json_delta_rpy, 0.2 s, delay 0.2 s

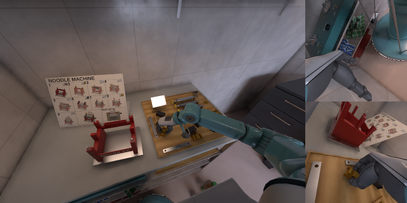R 426 -178 827, -1 0 -100, 65 76 0, 22, tips 15 29 124, 22 65 125, 4 66 125. L 25 337 610, -38 27 -89, -88 21 43, 96, tips 15 12 123, 21 -106 124, 4 -106 125. Base. Head -17 43. Camera 150 -25 1359, 69 -22 -69, -30 -95 0

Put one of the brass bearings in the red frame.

{"right": {"position": {"x": 1.7, "y": 12.2, "z": 26.7}, "rotation": {"roll": -0.6, "pitch": -0.2, "yaw": 3.9}, "grip": 0.07}}
